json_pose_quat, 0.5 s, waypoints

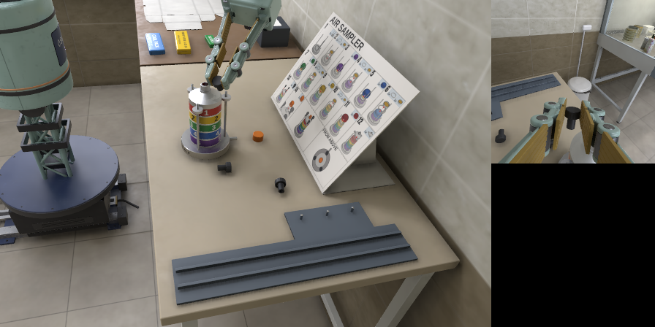R 576 -625 222, -49 -70 -52, -82 57 0, 24. Base. Camera 430 -1359 632, 22 72 -66, 97 -23 7
{"arm": {"position": [0.576, -0.625, 0.222], "rotation": [0.435, 0.402, -0.773, 0.228], "gripper": 0.024}, "base": [0.000, 0.000, 0.000]}

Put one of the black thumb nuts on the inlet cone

{"arm": {"position": [0.602, -0.583, 0.218], "rotation": [0.573, 0.372, -0.655, 0.323], "gripper": 0.014}}
